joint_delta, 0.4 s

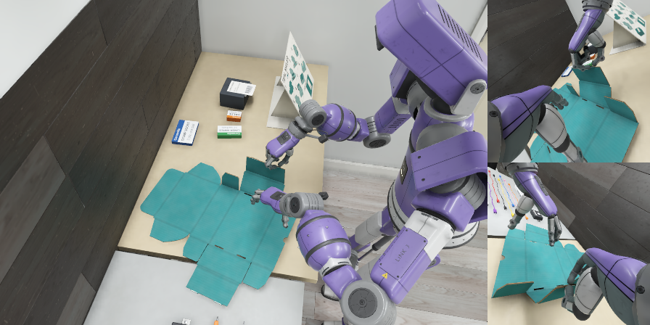R joints 17 15 -15 124 26 -82 -8, 400 -86 153, 7 5 -100, 82 57 9, 0, tips 17 36 106, 19 57 108, 7 44 68, -10 41 61. L joints 56 53 -72 123 35 -49 35, 394 83 144, 8 -7 -99, -76 64 -10, 96, tips 15 12 123, 21 -106 124, 4 -106 125, -13 -107 122. Torso joints 525. Base. Camera 389 756 1147, 9 -65 -76, -99 -16 1

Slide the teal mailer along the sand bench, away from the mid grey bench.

R500500498500498499500505t500496501i499505500m499500504r500499505 L501501499498505502497500t500500500m500499500r500500500 B500500500
